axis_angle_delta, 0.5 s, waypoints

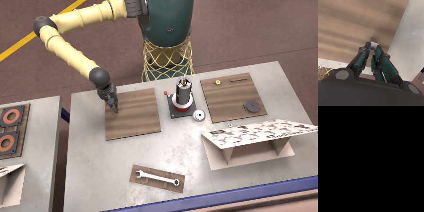R 674 -388 84, 0 -1 -100, -4 -100 1, 13. Base. Camera 1200 -153 993, -46 1 -89, 13 99 -6

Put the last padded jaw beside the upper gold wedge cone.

position: -0.2 5.3 8.4; rotation: 0.00 -0.99 0.13 0.1; gripper: 0.9
base: 0.0 0.0 0.0
